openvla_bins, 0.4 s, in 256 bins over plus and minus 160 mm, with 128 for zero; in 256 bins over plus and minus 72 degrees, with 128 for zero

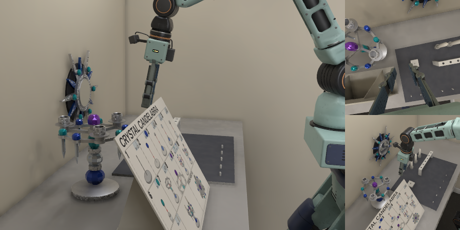R -75 -49 1180, -20 95 25, 8 -23 97, 43. Base. Camera 1268, 2 -97 -23

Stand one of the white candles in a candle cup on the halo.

145 125 203 129 142 140 79 128 128 128
